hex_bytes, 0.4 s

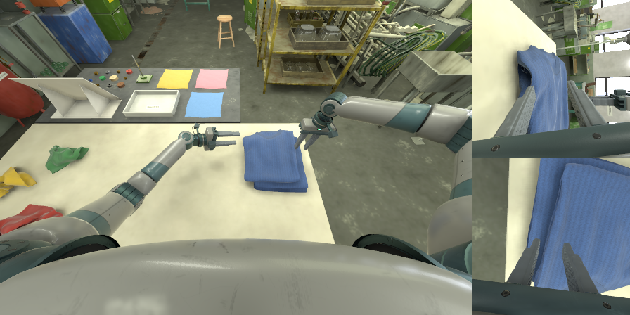R 324 639 463, -11 99 0, -99 -11 0, 40. L -4 668 537, 91 30 29, 28 -95 10, 57. Base. Head 0 58. Camera 1599, 0 85 53, 100 0 0

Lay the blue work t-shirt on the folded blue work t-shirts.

7FA7EE8E6800800800A558008008008008008008DE800800800800800
